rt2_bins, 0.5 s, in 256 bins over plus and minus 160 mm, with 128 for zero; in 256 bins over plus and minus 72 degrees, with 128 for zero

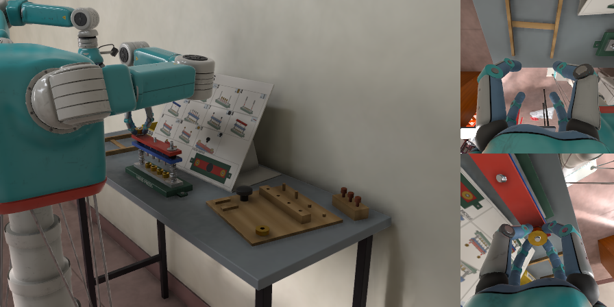R 353 96 134, -1 -1 -100, -28 96 -1, 25, tips 0 -19 123, 19 0 123, 0 20 123, -19 0 123. L 334 367 219, 0 -1 -100, 70 -71 0, 67, tips 0 40 123, 40 0 123, 0 -40 123, -41 0 123. Base. Camera -266 -1102 506, 59 74 -32, 78 -62 -1

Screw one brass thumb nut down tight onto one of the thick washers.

0 128 129 128 128 128 128 179 128 123 128 133 128 128 128 132 129 123 128 128 128 128 128 128 128 128 120 128 128 128 128 128 128 128 128 128 128 128 128 128 128 128
